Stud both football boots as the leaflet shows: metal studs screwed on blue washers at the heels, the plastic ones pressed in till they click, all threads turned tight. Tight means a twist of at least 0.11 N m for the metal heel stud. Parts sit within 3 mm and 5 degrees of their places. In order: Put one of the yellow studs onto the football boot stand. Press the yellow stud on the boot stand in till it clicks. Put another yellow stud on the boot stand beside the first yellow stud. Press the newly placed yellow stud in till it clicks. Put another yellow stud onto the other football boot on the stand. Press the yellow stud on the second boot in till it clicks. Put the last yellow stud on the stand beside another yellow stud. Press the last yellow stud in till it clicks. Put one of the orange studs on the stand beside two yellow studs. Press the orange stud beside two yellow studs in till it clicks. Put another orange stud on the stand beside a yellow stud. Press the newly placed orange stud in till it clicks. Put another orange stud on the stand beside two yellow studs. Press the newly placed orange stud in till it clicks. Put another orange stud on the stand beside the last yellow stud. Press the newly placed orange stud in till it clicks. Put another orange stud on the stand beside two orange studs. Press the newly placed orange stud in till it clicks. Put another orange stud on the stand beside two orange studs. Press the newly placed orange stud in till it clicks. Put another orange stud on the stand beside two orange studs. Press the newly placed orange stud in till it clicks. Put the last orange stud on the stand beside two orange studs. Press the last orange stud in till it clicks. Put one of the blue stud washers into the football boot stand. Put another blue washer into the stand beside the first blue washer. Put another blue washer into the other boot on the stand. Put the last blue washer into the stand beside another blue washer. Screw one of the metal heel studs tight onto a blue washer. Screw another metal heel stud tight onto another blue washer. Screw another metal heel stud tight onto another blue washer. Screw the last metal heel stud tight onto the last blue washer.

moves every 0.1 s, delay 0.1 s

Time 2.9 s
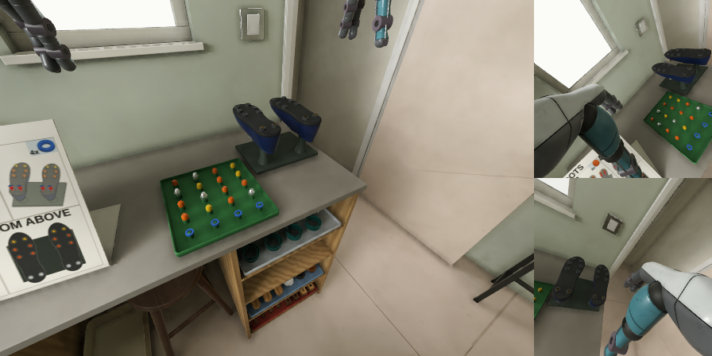C539 R547509380500600501486499599119t521486652i530630654m506630655e636514303 L423515323500600500513500401119t521514652i530370654m506370654e339511241 E492540

hold
E509499
E532498
E565496
E600494
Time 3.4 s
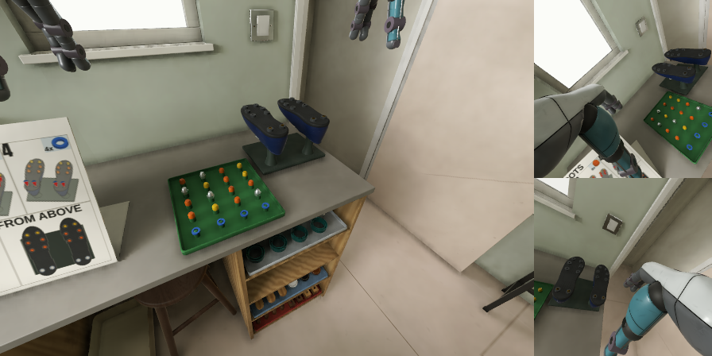C539 R557509377500600501492499600119t521486652i530630654m506630655e641514294 L429515328500600500507500400119t521514652i530370654m506370654e340511251 E496539

E626492
E639491
E638491
E621492
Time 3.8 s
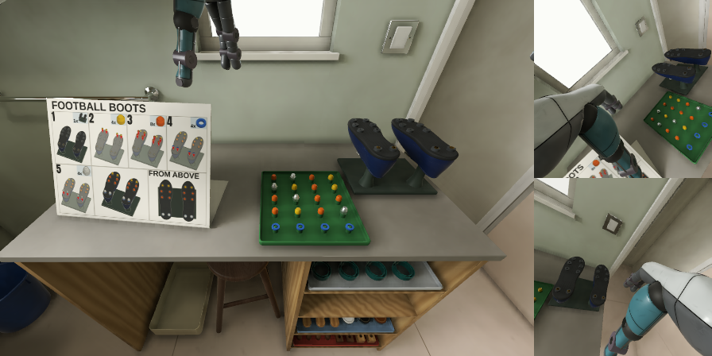C537 R621510330500600500542499591119t521486652i530630654m506630655e654515217 L486515350500600500457500410119t521514652i530370654m506370654e371512326 E525538

E592494
E555496
hold
hold
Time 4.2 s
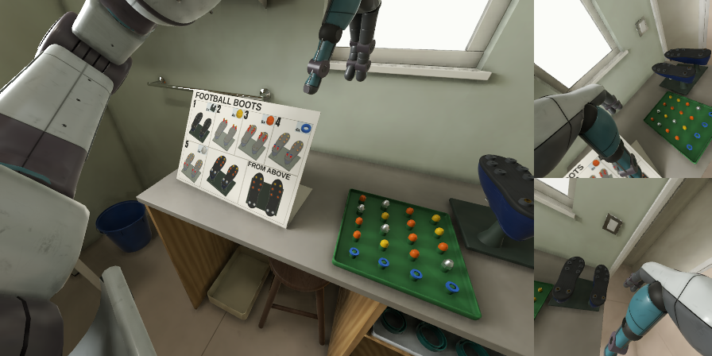C536 R649510278500600500572499569119t521486652i530630654m506630655e639515161 L531516346500600500427500432119t521514652i530370654m506370654e415512367 E547536

hold
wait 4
Li498500500m500510500
Li496500500m500537493
Li494500499m501564468
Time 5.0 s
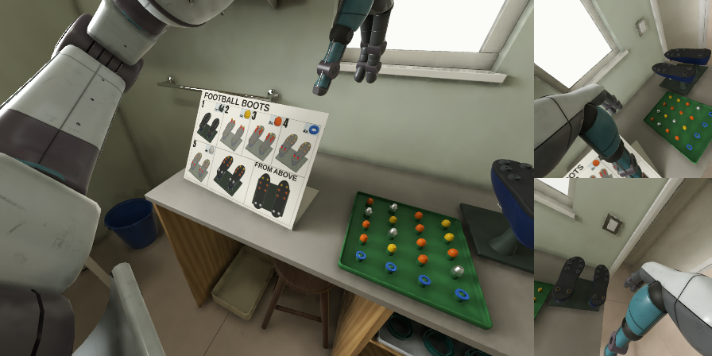C536 R650510275500600500574499568119t521486652i530630654m506630655e637515158 L533516345500600500426500433119t521514652i529370654m506372655e418512368 E548536

Li494500499m502559450
Lm503534450
hold
hold
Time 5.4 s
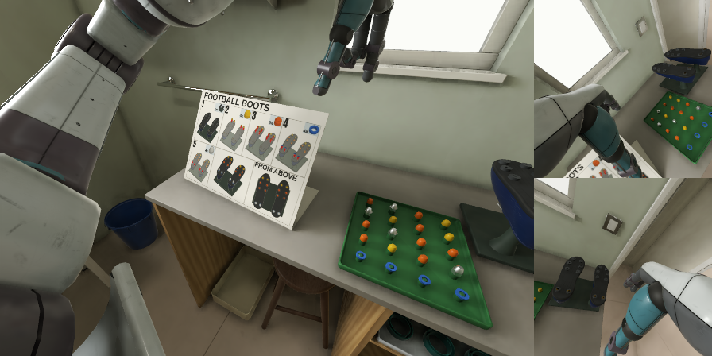C536 R650510275500600500574499568119t521486652i530630654m506630655e637515158 L533516345500600500426500433087t521514652i522371653m508443605e418512368 E548536

Lm500500496
hold
Lm500500499
R499500496 Lt500497501i500510502
R496500487 Lt500494501i500513502
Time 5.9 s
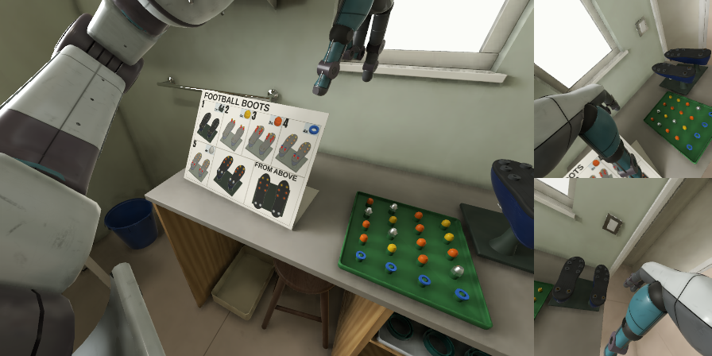C536 R650510275500600500574499568119t521486652i530630654m506630655e637515158 L533516345500600500426500433086t522514652i522371653m508445593e418512368 E548536

R492500476 Lt500491501i500514501
R489500464 Lt499490500i499511500
R486499456 Lt499490500i499511500
R485499452 Lt500490500i500511500
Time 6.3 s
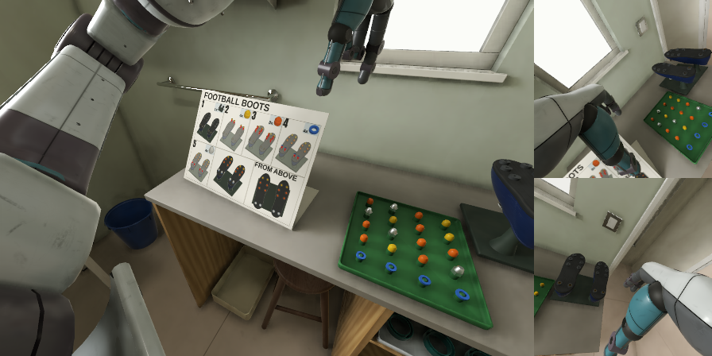C536 R647510266501600500574499568119t521486652i530630654m506630655e636517150 L533516345500600500426500433068t522504653i522387654m508446593e418512368 E548536

R485500451 Lt500490500i500511500
R485500451e485507456 Lt500489500i500510500
R485500451e483506457 Lt500489500i500510500
R484499451e481506458 Lt500489500i501511500
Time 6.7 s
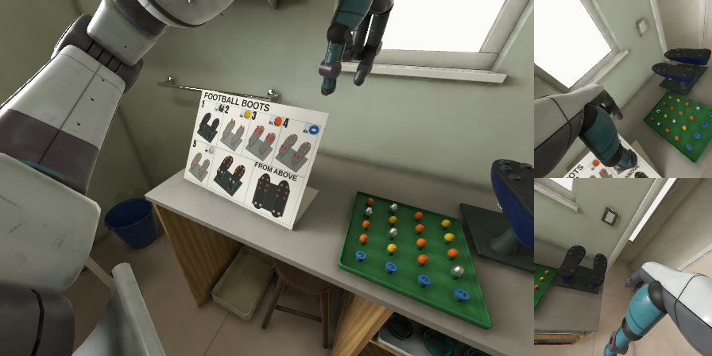C536 R642510249501600501574499568119t521486652i530630654m506630655e631521132 L533516345500600500426500433050t521493653i521400654m508446593e418512368 E548536

R484499451 Lt500489500i501511500
R484499450 Lt500490500i501510500
R485500451 Lt500490500i500504500
R485500451 Lt500490500i500503500
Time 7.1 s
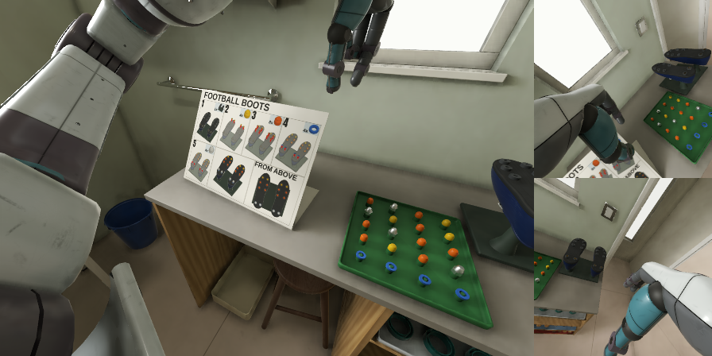C536 R635510226501600501574499568119t521486652i530630654m506630655e622524115 L533516345500600500426500433028t521478653i522414655m508446593e418512368 E548536

R486499455 Lt501500500i500502500
R488499462 Lt501491498i502514497m500500498
R491499470 Lt500499500i500501500m500500501
R493500478 Lt500497501m500500501
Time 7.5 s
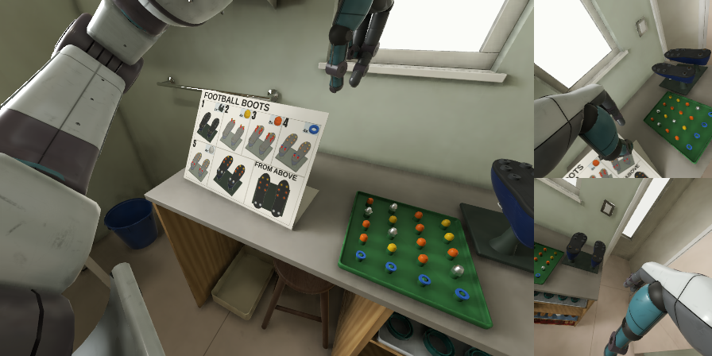C536 R630510209501600501574498568119t521486652i530630654m506630655e612529100 L533516345500600500426500433020t521471653i523418655m508446593e418512368 E548536

R495500484 Lt500496500i500501500m500500501
R497500489 Lt501482495i502516495m500500496
R498500493 Lt500499500i500497501m500500499
R499500497 Lm500500501
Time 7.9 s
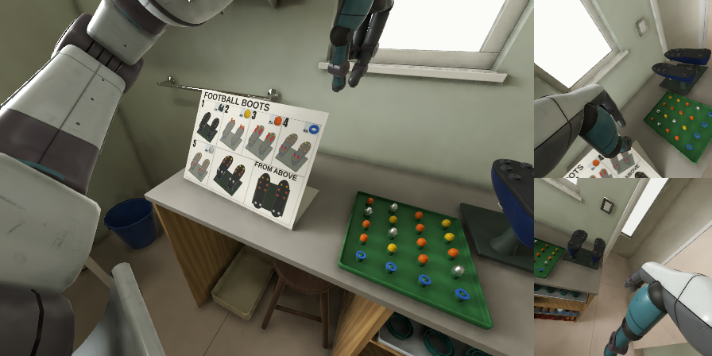C536 R627510200501600501574499568119t521486652i530630654m506630655e608530094 L533516345500600500426500433006t522462652i524426653m509446592e418512368 E548536

hold
hold
hold
R500498500 L500498500t500501500
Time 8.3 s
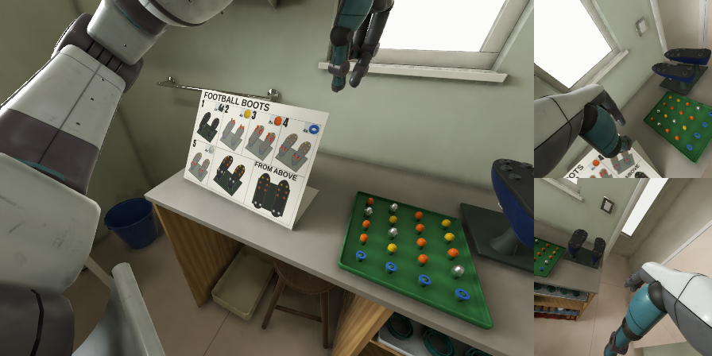C536 R627510199501600500574499568119t521486652i530630654m506630655e607531094 L533516345500600500426500433014t522466653i523418655m509446593e418512368 E548536

R499493499e499493500 L499492499e510506505
R499484499e500486500 L499484499e518509508
R499477500e503482503 L500478500e524507509
R500478500e505484505 L500479500e521502507
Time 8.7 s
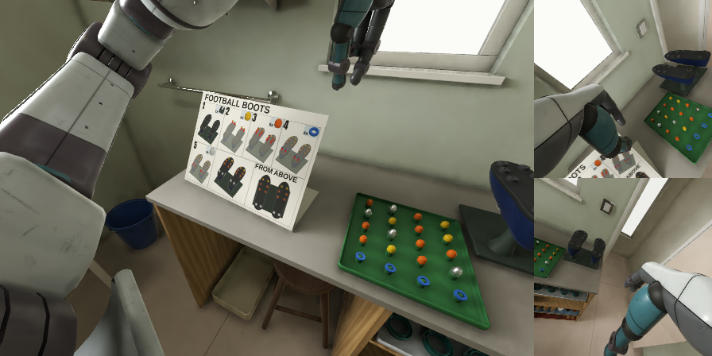C536 R627509199501600500574499568119t521486652i530630654m506630655e608530095 L534515346501600500425501433015t522466653i523418655m509446593e422517370 E548536

R500482500e505487504 L500482500e516498504
R500486500500500499500e504489503 L500486500e510496502
R500487500e505491504 L500487500501500500500e509495502
R500486500e505491505 L500486500e509495502
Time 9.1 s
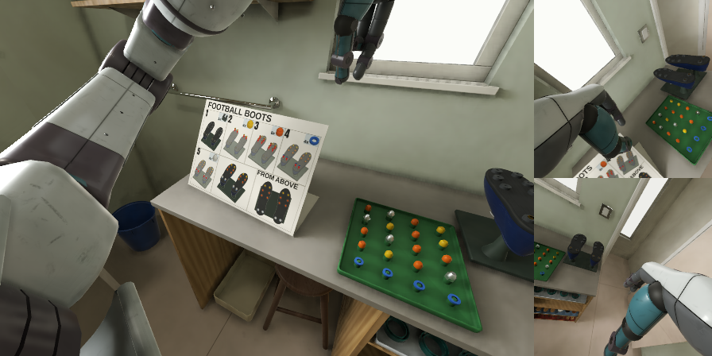C536 R628507200501600501574499568119t521486652i530630654m506630655e611531098 L535513347500600500425500433015t522466653i523418655m509446593e430523373 E548536

R500484500e506490506 L500485500e511494502
R500484500e506489507 L500485500e510494502
R501485501e507490507 L501485500e511495502
R501485501e509491510 L501485500e515498501
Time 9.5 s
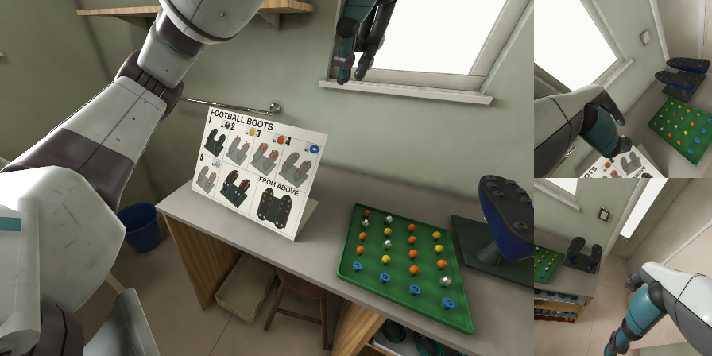C536 R629508201501600501574499568119t521486652i530630654m506630655e614533101 L536513348501600501426501433015t522466653i523418655m509446593e435527374 E548536

R501488501e506493507 L501489501499500501500e516502501
R501495501499500501500e502495502 L501496502e512505501
Re500497499
R500501500500500500500e501500500 L500501500
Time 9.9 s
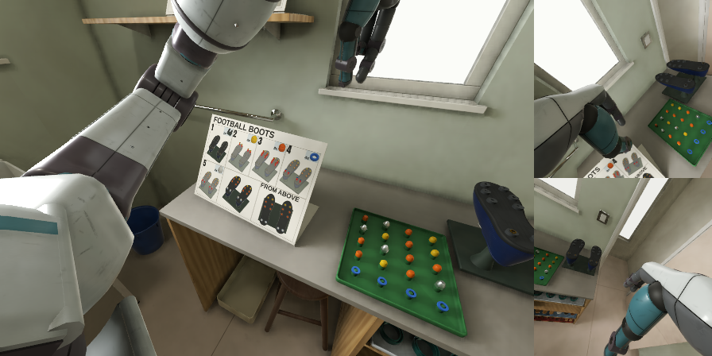C536 R631509203501600500574499568119t521486652i530630654m506630655e617537104 L537515349500600500426500433015t522466653i523418655m509446593e441534376 E548536

Re501502501 Le501500500
hold
hold
B500498501
